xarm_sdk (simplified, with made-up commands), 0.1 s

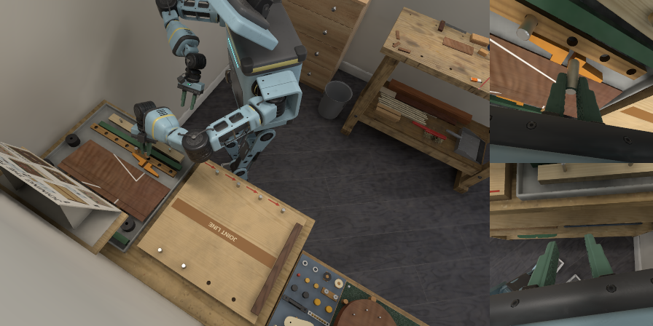R 309 8 152, 32 46 -83, 82 -58 0, 36. L 530 189 100, 21 37 -91, -87 50 0, 15. Base. Camera 369 916 1267, -20 -44 -88, -96 26 9
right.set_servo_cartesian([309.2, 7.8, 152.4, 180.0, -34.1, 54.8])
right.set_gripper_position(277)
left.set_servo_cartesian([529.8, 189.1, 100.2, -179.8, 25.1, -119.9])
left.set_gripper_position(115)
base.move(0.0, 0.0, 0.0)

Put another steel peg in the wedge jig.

right.set_servo_cartesian([309.1, 8.0, 152.1, 180.0, -34.0, 54.8])
left.set_servo_cartesian([517.6, 235.5, 119.2, -179.8, 25.1, -117.4])
left.set_gripper_position(0)
base.move(0.0, 0.1, 0.0)
